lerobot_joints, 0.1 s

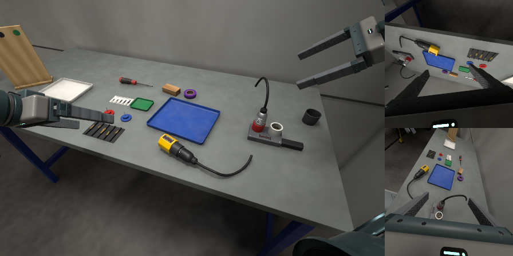R joints -3 76 42 110 -72 86 -36, 497 -510 1128, 57 49 -67, 76 -62 19, 128. L joints 56 38 -33 127 -107 89 43, 582 106 1037, 40 -58 -71, 51 78 -35, 128. Torso joints 657. Camera 130 -29 1385, 67 -25 -70, -34 -94 0
{"right_j1.pos": -3.4, "right_j2.pos": 75.5, "right_j3.pos": 41.8, "right_j4.pos": 109.6, "right_j5.pos": -72.2, "right_j6.pos": 85.8, "right_j7.pos": -36.0, "right_grip.pos": 100, "left_j1.pos": 55.6, "left_j2.pos": 37.7, "left_j3.pos": -32.8, "left_j4.pos": 126.7, "left_j5.pos": -106.9, "left_j6.pos": 88.9, "left_j7.pos": 43.2, "left_grip.pos": 100, "t1.pos": 657.0}

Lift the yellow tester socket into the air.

{"right_j1.pos": -3.4, "right_j2.pos": 75.5, "right_j3.pos": 41.8, "right_j4.pos": 109.5, "right_j5.pos": -72.2, "right_j6.pos": 85.8, "right_j7.pos": -36.0, "right_grip.pos": 100, "left_j1.pos": 64.6, "left_j2.pos": 28.4, "left_j3.pos": -43.4, "left_j4.pos": 121.1, "left_j5.pos": -110.6, "left_j6.pos": 100.7, "left_j7.pos": 64.3, "left_grip.pos": 100, "t1.pos": 657.2}
